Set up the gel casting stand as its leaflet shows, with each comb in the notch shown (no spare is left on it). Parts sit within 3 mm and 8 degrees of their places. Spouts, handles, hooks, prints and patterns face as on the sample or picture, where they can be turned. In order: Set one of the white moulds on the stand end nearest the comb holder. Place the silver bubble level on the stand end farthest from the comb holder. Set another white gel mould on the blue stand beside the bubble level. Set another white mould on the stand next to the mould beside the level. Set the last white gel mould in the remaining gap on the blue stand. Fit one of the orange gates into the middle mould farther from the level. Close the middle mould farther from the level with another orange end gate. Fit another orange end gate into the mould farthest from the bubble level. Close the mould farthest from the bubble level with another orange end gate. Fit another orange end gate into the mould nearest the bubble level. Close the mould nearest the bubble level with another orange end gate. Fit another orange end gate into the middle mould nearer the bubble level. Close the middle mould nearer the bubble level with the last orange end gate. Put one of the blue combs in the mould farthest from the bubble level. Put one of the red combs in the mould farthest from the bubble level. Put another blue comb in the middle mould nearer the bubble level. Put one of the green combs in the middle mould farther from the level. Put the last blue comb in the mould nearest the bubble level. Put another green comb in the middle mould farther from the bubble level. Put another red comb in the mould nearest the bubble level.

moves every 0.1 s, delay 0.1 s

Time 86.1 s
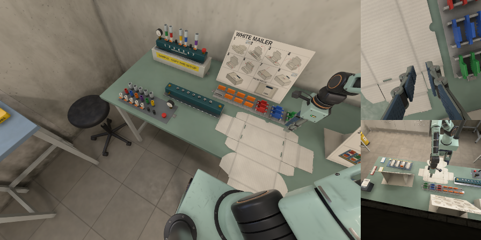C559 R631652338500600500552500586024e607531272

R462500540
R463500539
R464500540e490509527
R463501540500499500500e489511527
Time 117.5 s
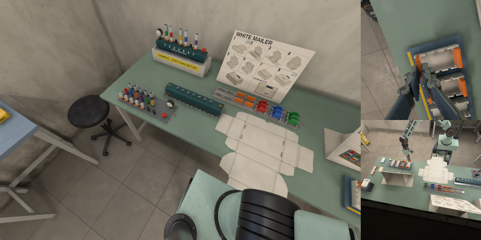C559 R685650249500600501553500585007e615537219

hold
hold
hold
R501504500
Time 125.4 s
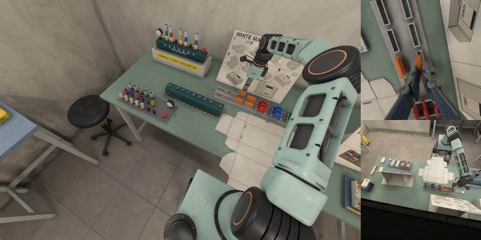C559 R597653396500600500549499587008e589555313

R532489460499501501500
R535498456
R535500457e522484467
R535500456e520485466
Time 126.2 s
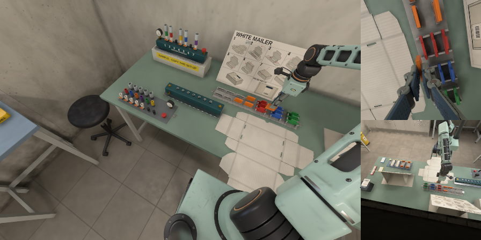C559 R627647358500600501551499586007e606536281

R535500456
R535500456
R534500457
R534500458499501500500
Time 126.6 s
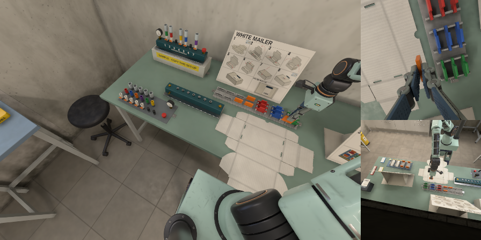C559 R641647341500600501551499586007e610533271

R535500457
R535500457
R535500457e510503471
R535500458
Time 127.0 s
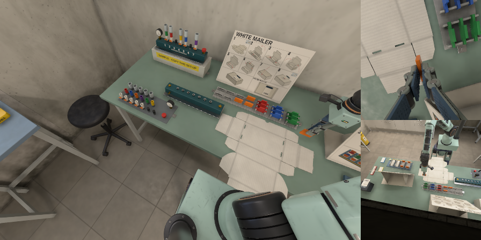C559 R656647322500600500551500586007e613533259

R535500458
R535500458500501500500
R537500457
R536500458
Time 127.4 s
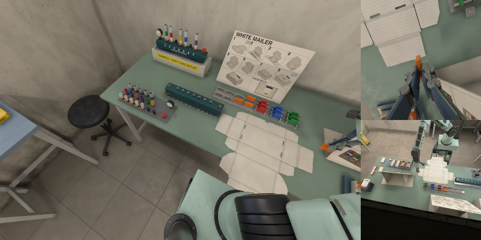C559 R671647303500600500552500586007e617535248

R536501459
R537500459
R537501459
R536500459
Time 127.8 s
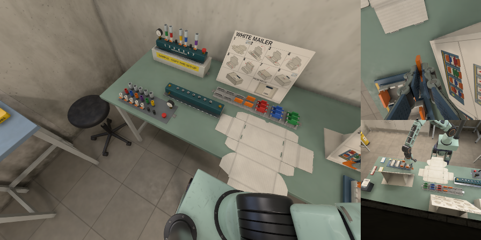C559 R690647282500600500552500585007e622543238

R537500460
R537500460
R536502461
R528504469
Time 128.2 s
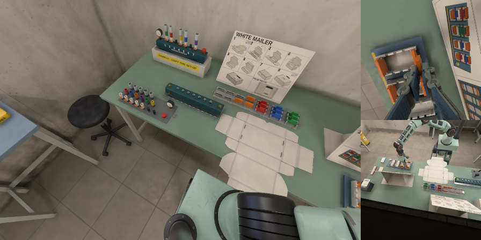C559 R705647264499600500552500585007e627555234

R521506478499501499500
R511504490
R503501498
R500499500
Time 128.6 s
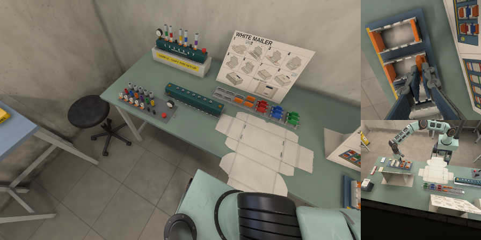C559 R713649255500600500553500585007e629561234

hold
hold
B500497500
B500491500
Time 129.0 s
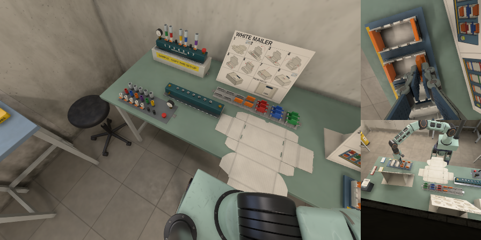C559 R713648255500600500553500585007e629560234

B500485500
R501501500501500501500 B500479500
B500475500
B500470500
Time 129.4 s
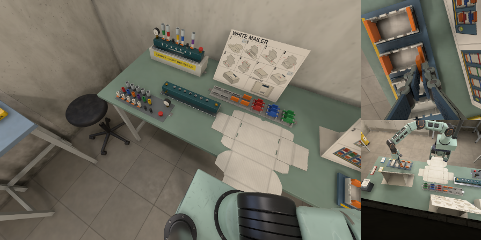C559 R713648255500600500553500585007e630561234

B500467500
B500466500
B500465500
B500465500
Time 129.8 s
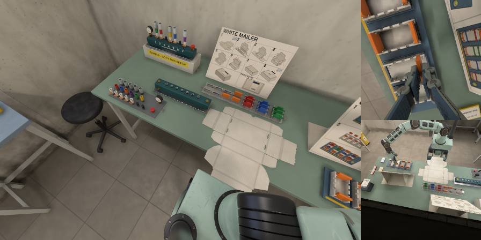C559 R713648255500600500553500585007e630561234

B500466500
B500469500
B500473501
B500477501
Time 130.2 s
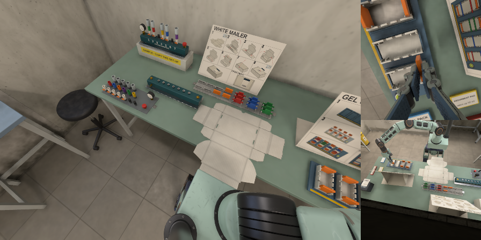C559 R713649256500600500553500585007e630561235

B500481500
B500487499
B500493500
hold
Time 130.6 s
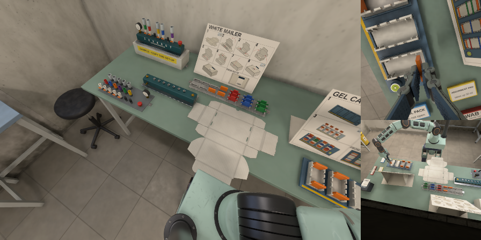C559 R713649256500600500553500585007e630561235

hold
hold
hold
hold
R499504500
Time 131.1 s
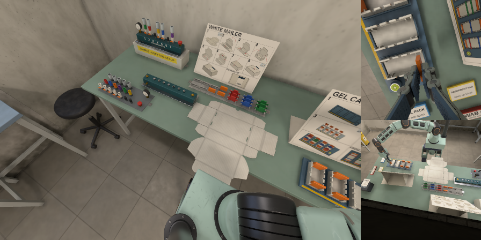C559 R713649256500600500553500585007e630561234

R498508500
R499510500
R500509500
R500510500
